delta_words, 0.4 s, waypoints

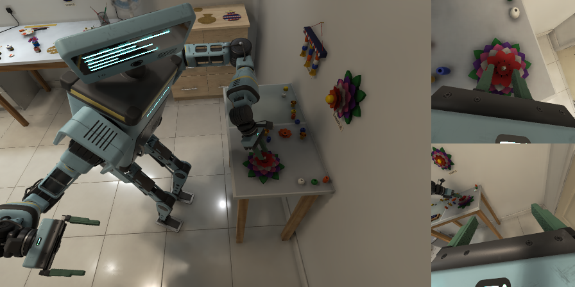R -370 622 163, 94 34 0, -4 9 -100, 110. L 160 796 575, 45 85 -27, -50 -1 -87, 37. Base. Camera 881, -4 78 62, 100 5 0

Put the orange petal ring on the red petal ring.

R right 0 L right 33 up 7 away 61 cw 3 tipright 1 B500500500
